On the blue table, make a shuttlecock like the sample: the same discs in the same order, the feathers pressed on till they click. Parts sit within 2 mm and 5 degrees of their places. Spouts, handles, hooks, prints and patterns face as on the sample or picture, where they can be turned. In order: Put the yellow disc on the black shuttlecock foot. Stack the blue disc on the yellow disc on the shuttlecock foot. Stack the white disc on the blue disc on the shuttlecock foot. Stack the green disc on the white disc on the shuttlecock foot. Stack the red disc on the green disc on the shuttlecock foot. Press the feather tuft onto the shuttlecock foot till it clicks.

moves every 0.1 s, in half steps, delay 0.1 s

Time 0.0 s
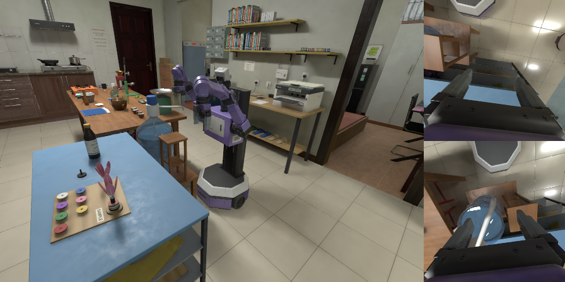C525 R445590593500600500563500422094e450569670 L490595495500600500562500422094e530569563

hold
R500496500 L500496500
R500488500e500488500 L500488500e500488500
R500476500e500476500 L500476500e500476500
R500462500e498460501 L500462500e498460501
R501448502e500450500 L500448500e500450500
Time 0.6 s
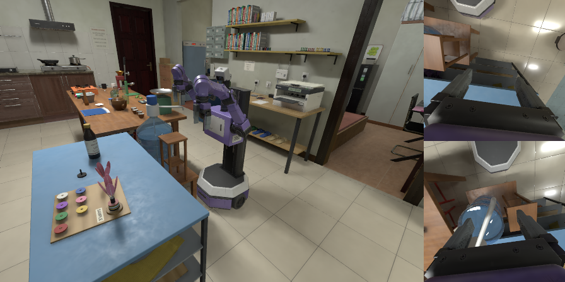C525 R445589593500600500562500422094e450568669 L490594495500600500562500422094e530568563

R500436500e505440496 L500434500e504444495
R500430500e508438497 L500430500e504442492
R500432500e508438497 L500432500e504442495
R500436500e503440498 L500438500e500442497
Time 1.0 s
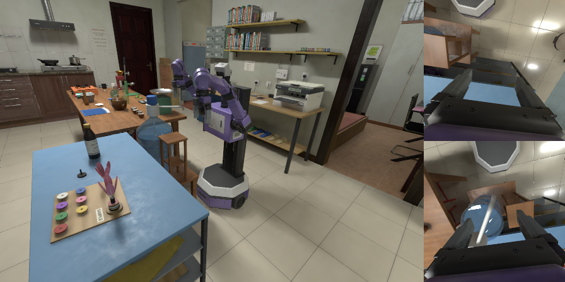C525 R445580593500600500563500422094e451559669 L490585495500600500562500422094e530560563

R500440500e500442500 L500440500e500442500
R500440500e500442500 L500440500e500442500
R500444500e498442501 L500442500e501442502
R501442502e498442501 L500442500e501442502
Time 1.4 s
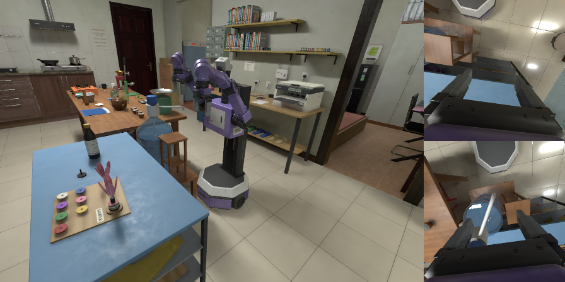C525 R445570593500600500562500422094e451550669 L490575495500600500562500422094e530551562

R501442502e500442500 L500442500e501442502
R500440500e500442500 L500442500e500442500
R500442500e500442500 L501442502e500442500
R500444500e500442500 L500442500e500442500
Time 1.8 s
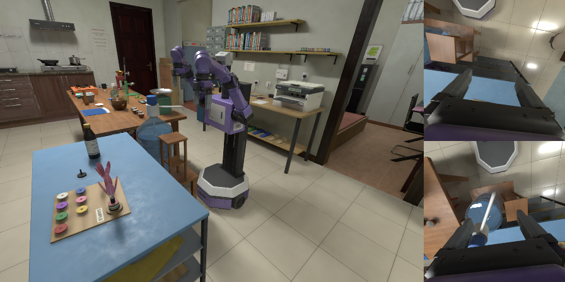C525 R445561593500600500562500422094e451541669 L490566495500600500562500422094e531542562

R500444500e500442500 L500442500e500442500
R500442500e500442500 L500442500e498442501
R500442500e500442500 L500444500e500442503
R500442500e500442500 L500444500e500442503
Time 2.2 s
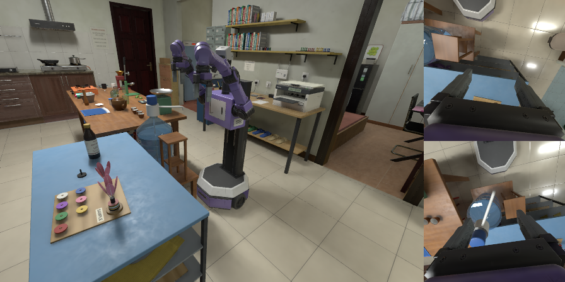C525 R445552593500600500563500422094e451532669 L490557495500600500562500422094e531533562

R500446500e497444502 L500446500e500442503
R500456500e491446504 L500454500e496442508
R500468500e491460504 L500468500e496454508
hold
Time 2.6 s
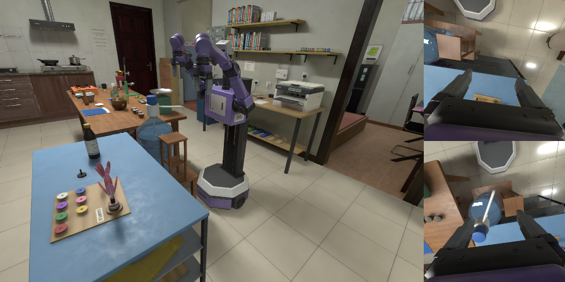C525 R445544593500600500563500422094e451523669 L490549495500600500562500422094e530524563

hold
L500496500
hold
hold
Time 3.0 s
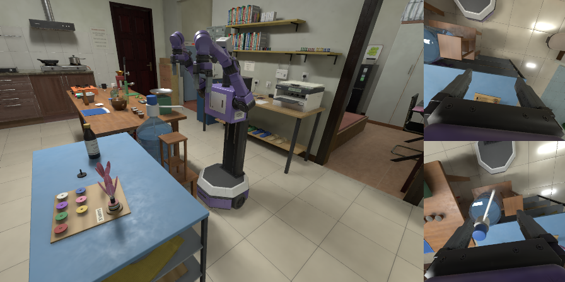C525 R445542593500600500563500422094e450520670 L490547495500600500562500422094e530520563

hold
hold
B500500503
B500500510
B500500520
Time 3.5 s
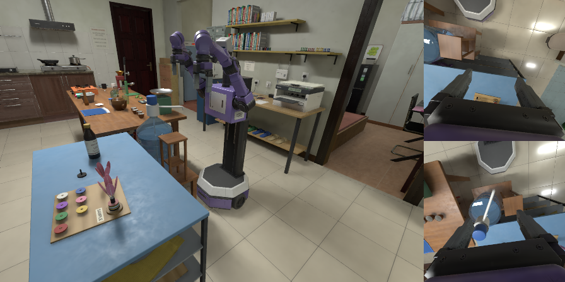C525 R445541592500600500563500422094e450520669 L491547495500600500563500422094e530520563

L504500499 B500500530
B500500540
R503500498 B500500548
B500500556
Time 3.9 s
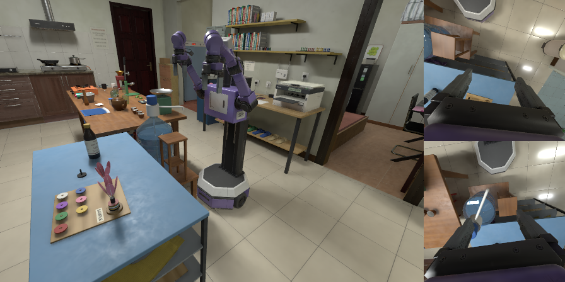C525 R450541584500600500570500428094e448520662 L505547491500600500570500428094e536520563

L502500499 B500500562
B500500569
R502498499 L504500498 B500500574
B500500578
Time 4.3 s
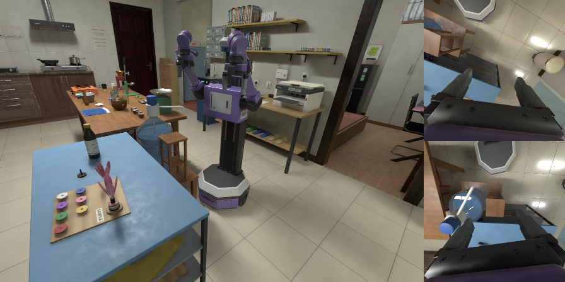C525 R462542568500600500582500443094e445520645 L533547487500600500582500443094e550520564

R502498499 B500500581
B500500584
B500500585
B500500585
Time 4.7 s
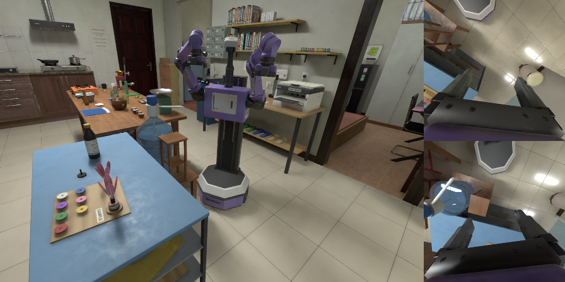C525 R481541551500600500593500464094e447520623 L570547490500600500593500464094e567520568

B500500583
B500500581
B500500577
B500500573
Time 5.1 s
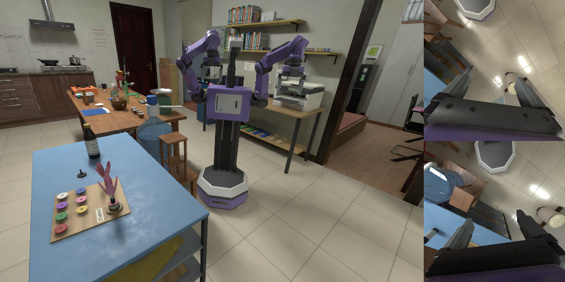C525 R504541540500600500599500487094e454520601 L605547501500600500599500487094e584520577

B500500567
B500500560
B500500552
R497500501 B500500544
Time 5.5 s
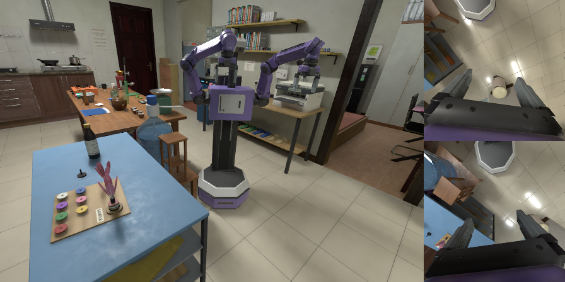C525 R524541535500600500600500506094e463520585 L630547516500600500600500506094e596520587

L496498501 B500500536
B500500527
L496500498 B500500517
R496500500 L496500498 B501500508
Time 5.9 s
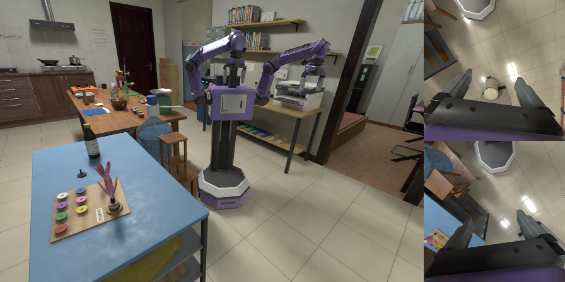C525 R534541534500600500599500516094e469520577 L641547526500600500599500516094e601520593

B506500510
R496500498 B517500523
B531501541
R509502491 L508506493 B542502556
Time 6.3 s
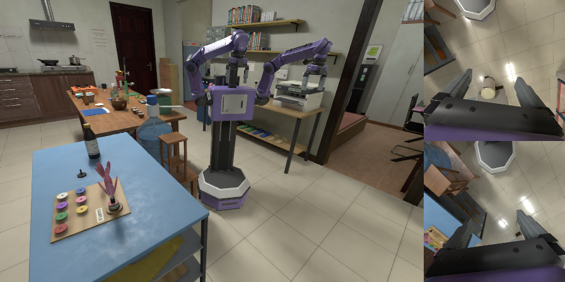C525 R538541530500600500598500521094e472520571 L646546527500600500598500520094e603520593

L511508492 B549503566
B552503568
B550503566
B544503558
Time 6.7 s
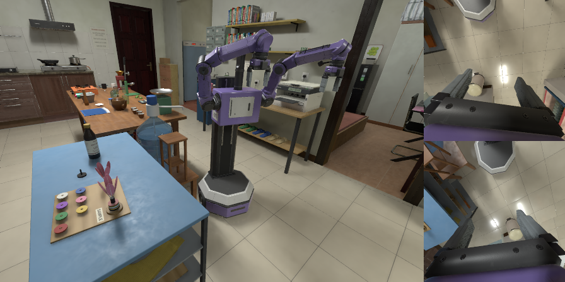C525 R566542511500600500592500539094e491520541 L672547528500600500592500539094e615520586

B535502546
B522501528
L494496503 B510501510
R489498506 L490494501 B505500497
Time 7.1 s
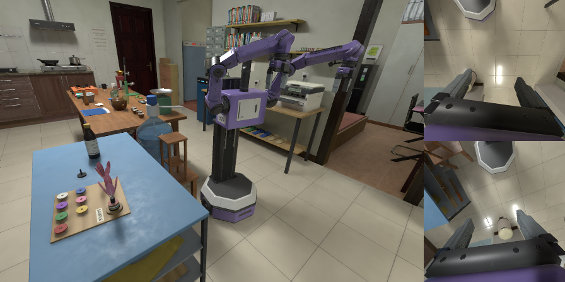C525 R585542502499600500587500549094e508520521 L688548532499600500587500549094e626520583

B509500487
B516500478
B524500469
B531499460
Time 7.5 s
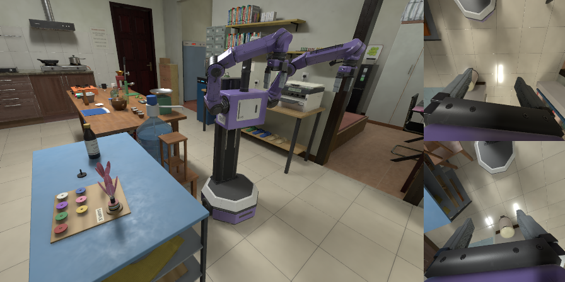C525 R581541498500600500589500546094e508520518 L686546523500600500589500546094e627520577

B537499452
L494498498 B542498445
R496500499 B547498439
L498500496 B552497432
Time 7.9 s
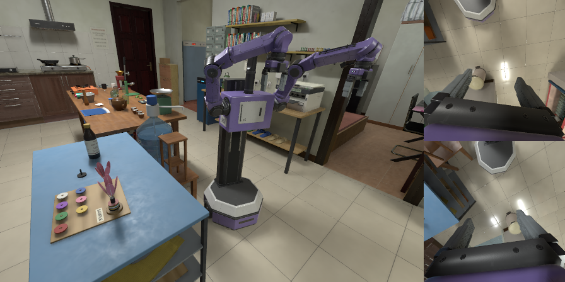C525 R573541480500600500595500533094e503520512 L680547490500600500595500533094e629520554

B557496427
R498500496 B560496422
L496500495 B563495420
B565495417
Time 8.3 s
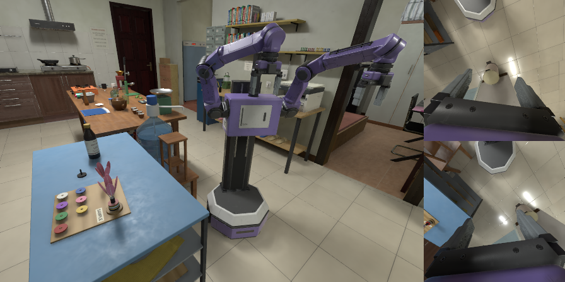C525 R556542456500600500599500512094e495520503 L663547443500600500599500512094e627520518

B567494415
B567494415
B568494415
R496500501 B567495418
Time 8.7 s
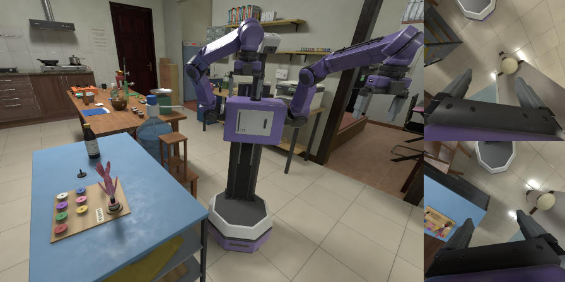C525 R530541434500600500599500487094e482520495 L630547395500600500599500487094e614521477

B566495419
B563495420
B560495423
B557495429
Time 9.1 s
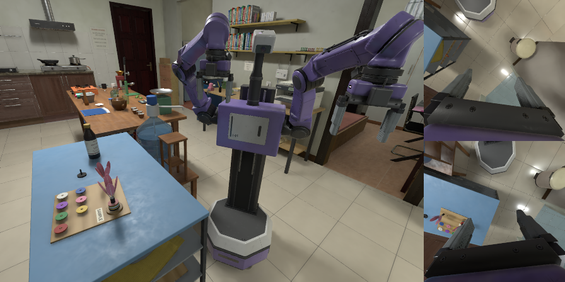C525 R500542419500600500593500463094e468520489 L588547357500600500593500463094e592521440

B553496435
B548497442
L503498503 B543497448
R505498503 B538497454
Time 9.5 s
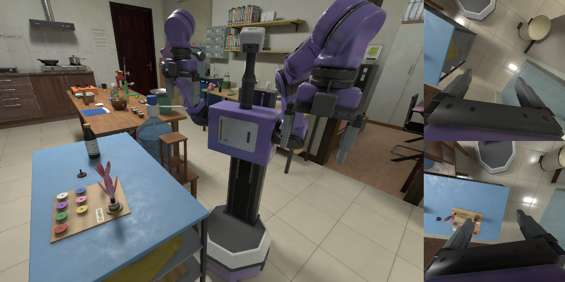C525 R475542413500600500584500447094e456520488 L549547335500600500584500446094e568521415

B532498461
L503498503 B525498471
B518499479
B511499487
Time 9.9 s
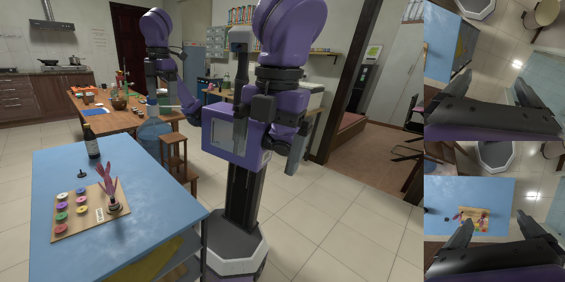C525 R459542411500600500578500437094e449520488 L525547326500600500578500437094e551520402

R507498501 L507498501 B504499494
R504498500 L505498502 B501499494
B500499489
B500499482
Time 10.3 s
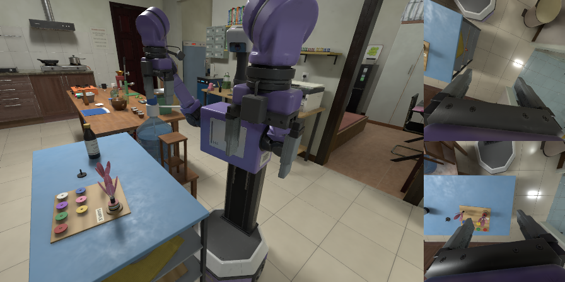C525 R458541411500600500577500436094e447520487 L522547325500600500577500436094e547520399

B499499476
R496500502 B500499470
B500499464
L498500501 B500499460
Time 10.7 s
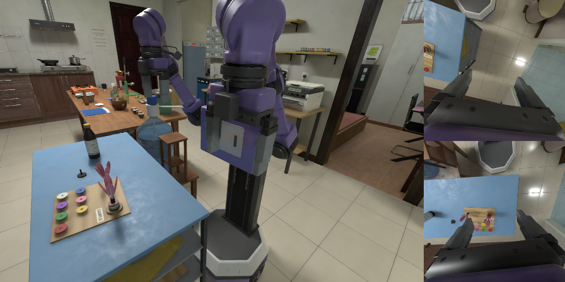C525 R453541417500600500572500431094e448520493 L511547326500600500572500431094e543520399

B500499455
R499500503 B500499449
B499499444
B499499439
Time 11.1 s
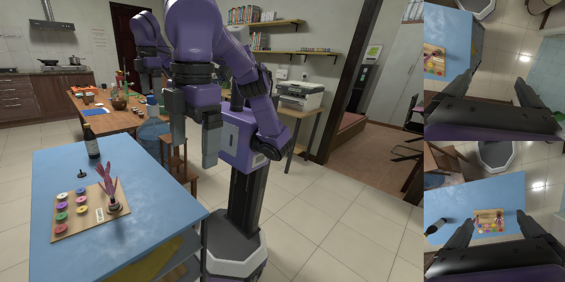C525 R446541430500600500562500422094e451520505 L491547332500600500562500422094e532520400

L500498503 B500499434
B500499430
B499499428
B499499424
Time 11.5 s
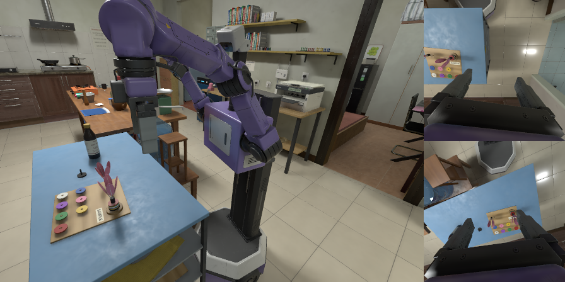C525 R438541449500600500546500411094e458520521 L463547345500600500546500411094e518520403

B499499420
L500498503 B499499417
B499499415
B500499413
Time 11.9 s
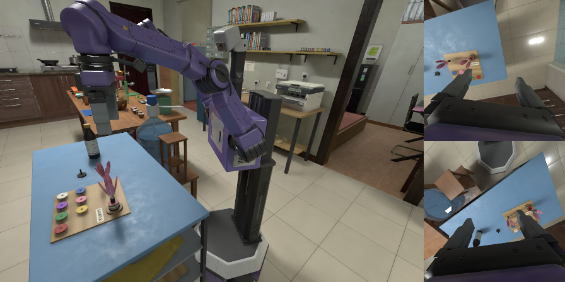C525 R435541474500600500524500403094e471520539 L435547366500600500524500403094e502520410

B499499413
B499498413
R502500501 B499498411
B499498410
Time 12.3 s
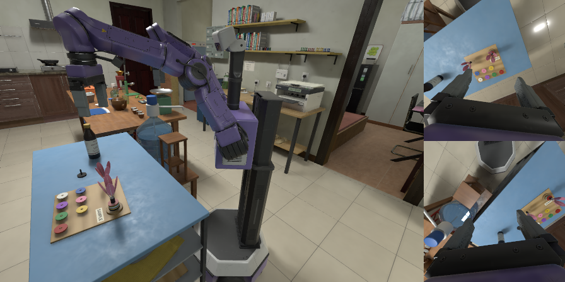C525 R438541501500600500498500400094e489520555 L410547397500600500498500400094e486520422

B499498412
B499498413
B499498415
B498498417
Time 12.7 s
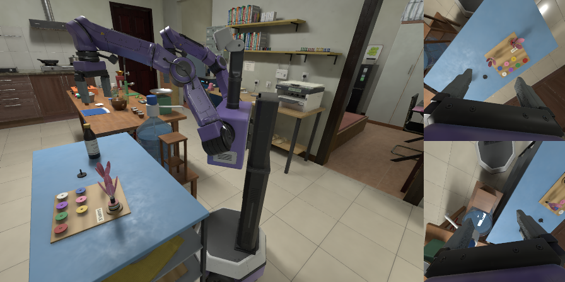C525 R447542527500600500473500404094e510520566 L394547433500600500473500404094e474520438

B498498419
B498498421
B499498425
B498498429
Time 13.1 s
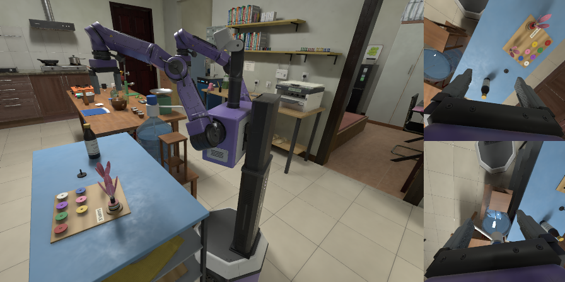C525 R462541547500600500451500413094e532520570 L388547469500600500451500413094e467520455

B498497434
B498497437
R501498497 B498497441
L499500498 B498497447
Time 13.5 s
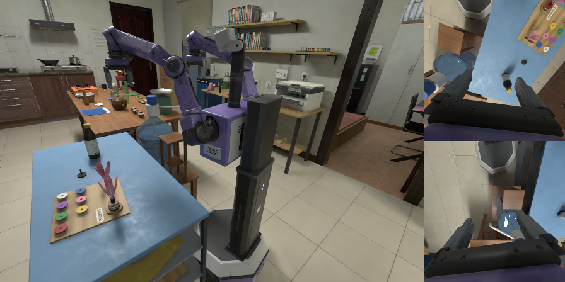C525 R477541561500600500435500424094e551520570 L389547498500600500435500424094e464520470

B498497452
B498497457
R499500498 B498497463
B499497468
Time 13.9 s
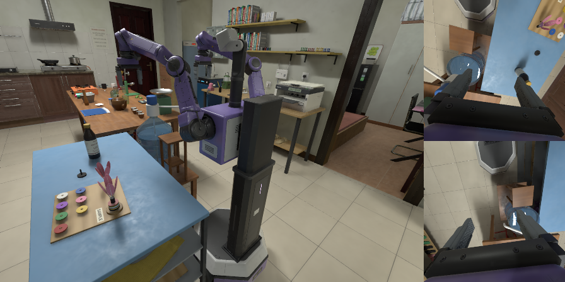C525 R489541569500600500426500433094e564520568 L394547518500600500425500433094e464520481

B499497475
R497500499 L499500498 B499497482
L499500496 B499497489
B499497494
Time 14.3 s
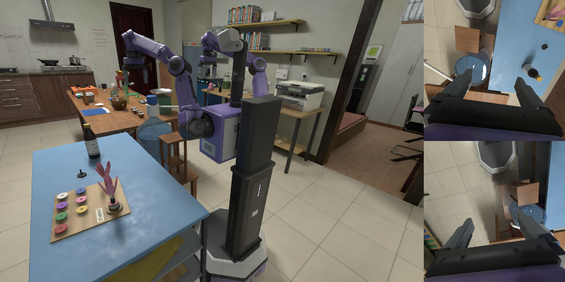C525 R495542572500600500421500438094e571520565 L397547528500600500421500439094e464520486

hold
hold
hold
B500500500
E512503
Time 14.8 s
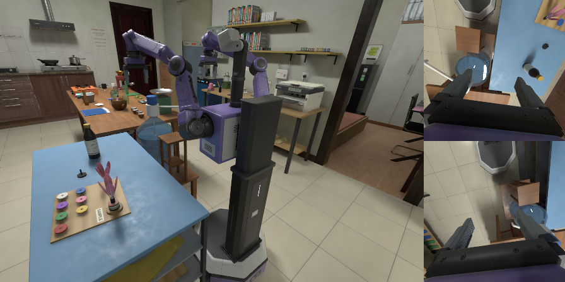C525 R496541572500600500421500439094e572520565 L397547528500600500421500439094e465520487

E537508
E570515
E603521
E630527
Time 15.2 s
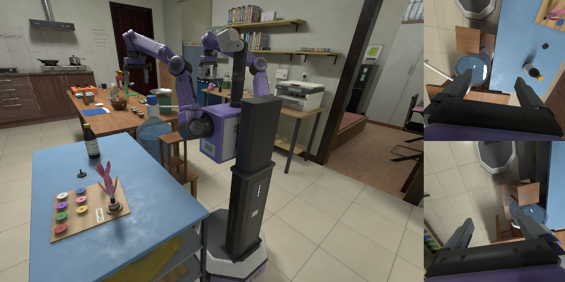C525 R496541572500600500421500439094e572520565 L397547528500600500421500439094e465520487

E646530
E649531
E639529
E618525
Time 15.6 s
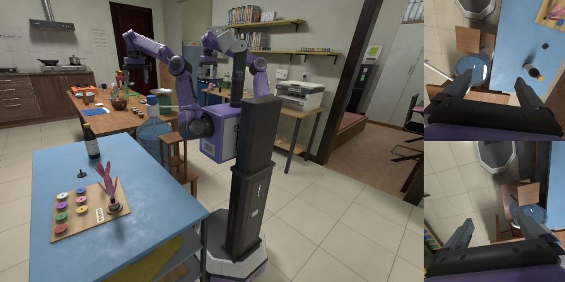C525 R496541572500600500421500439094e572520565 L397547528500600500421500439094e465520487

E586518
hold
hold
hold
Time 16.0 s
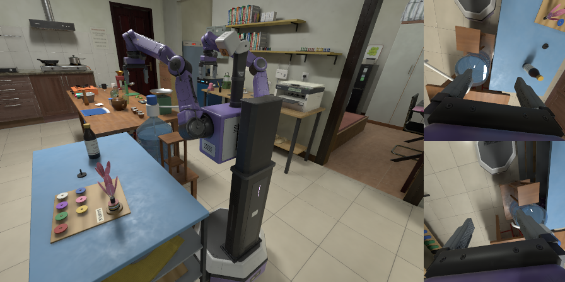C525 R496541572500600500421500439094e572520565 L397547528500600500421500439094e465520487

hold
hold
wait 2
L495512479500500500460
L489524458
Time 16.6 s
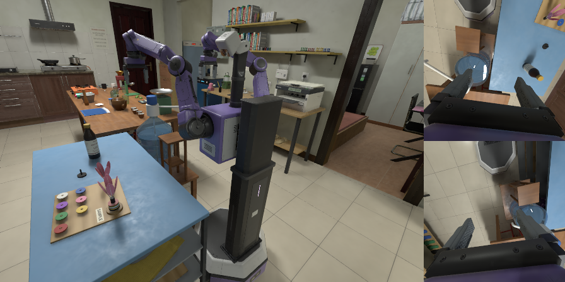C525 R496541572500600500421500439094e572520565 L397547528500600500421500439094e465520487

L480542428
L475554404
L470564388
L467570380e524490490
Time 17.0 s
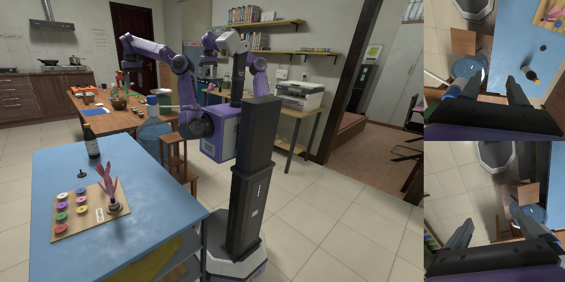C525 R496541572500600500421500439094e572520565 L395552519500600500421500439054e468519485

L467572377
L467572377
L467572375
L467572375
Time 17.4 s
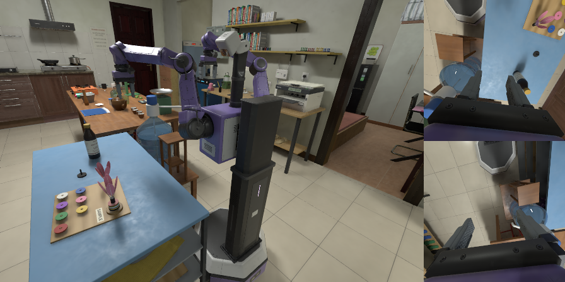C525 R496541572500600500421500439094e572520565 L390563501500600500421501439054e471517483

L470572375499498502500e481498485
L472572376e475498484
L475574375e469500481
L476574376e463498476
